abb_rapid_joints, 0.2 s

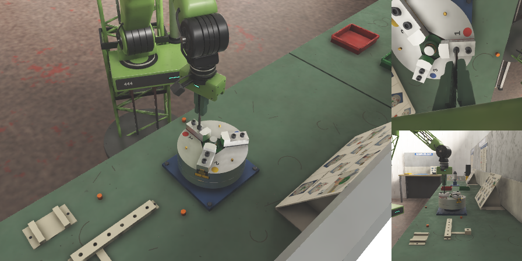R joints -8 21 108 0 52 59, 728 100 187, 0 0 -100, -77 -64 0, 5. Torso joints 567. Base. Camera 1393 -103 838, -67 19 -72, 25 97 2
MoveAbsJ [-8.5,20.5,107.7,0.2,51.6,58.5], vmax, fine, tool0;
g_MoveTo 5.4;
Set_torso [567.4];
Set_base [0.0,0.0,0.0];

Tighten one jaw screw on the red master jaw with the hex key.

MoveAbsJ [-8.5,20.7,107.5,0.1,51.7,78.9], vmax, fine, tool0;
g_MoveTo 0.0;
Set_base [0.0,-0.1,0.0];
